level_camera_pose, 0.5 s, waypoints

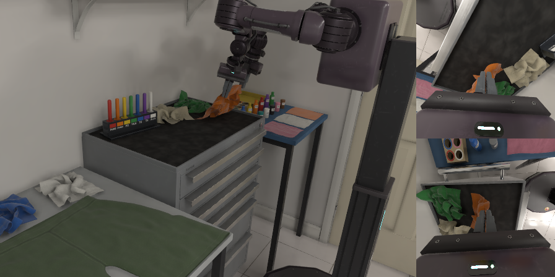R 183 433 1675, -21 97 10, 84 23 -50, 3. L 99 437 1522, -20 97 15, -98 -20 1, 2. Base. Camera 1545, 3 39 92, 100 -7 0
R546608669479597510584523450003 L525609631480597515402480501002 B500500500

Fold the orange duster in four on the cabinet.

R543597666474595517581531451002 L518598625474595516405472516004
